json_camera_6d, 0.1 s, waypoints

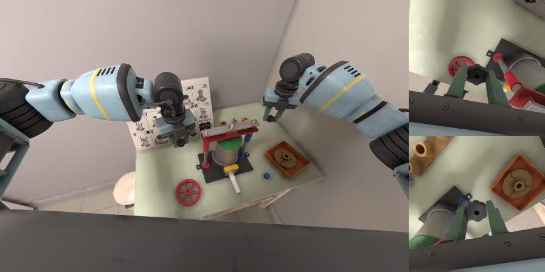R 278 -75 573, -1 64 77, 98 15 -12, 32. L -87 22 498, 1 64 77, 89 -35 29, 32. Base. Camera 615, 0 -64 -77
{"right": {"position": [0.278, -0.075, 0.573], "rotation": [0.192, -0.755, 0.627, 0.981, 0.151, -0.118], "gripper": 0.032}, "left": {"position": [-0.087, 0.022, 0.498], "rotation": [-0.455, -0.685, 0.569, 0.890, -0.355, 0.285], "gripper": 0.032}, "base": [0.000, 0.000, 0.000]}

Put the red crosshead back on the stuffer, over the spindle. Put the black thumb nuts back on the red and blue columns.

{"right": {"position": [0.231, -0.100, 0.500], "rotation": [-0.206, -0.750, 0.628, 0.979, -0.157, 0.134], "gripper": 0.000}, "left": {"position": [-0.035, -0.025, 0.455], "rotation": [-0.839, -0.416, 0.351, 0.544, -0.647, 0.534], "gripper": 0.000}, "base": [0.000, 0.000, 0.000]}
